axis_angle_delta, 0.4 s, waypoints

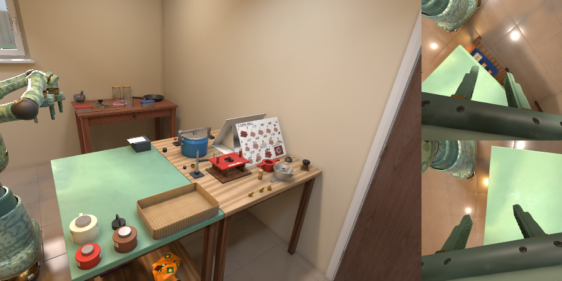R 378 -140 319, 0 0 -100, 93 36 0, 72. L 441 124 282, 0 0 -100, 78 62 0, 45. Base. Camera 454 -1674 782, 51 76 -39, 84 -53 6

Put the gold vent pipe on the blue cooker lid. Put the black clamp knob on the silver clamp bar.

right position: 0.0 0.0 0.0
left position: 0.0 0.1 0.0
base: -1.2 -2.8 2.1
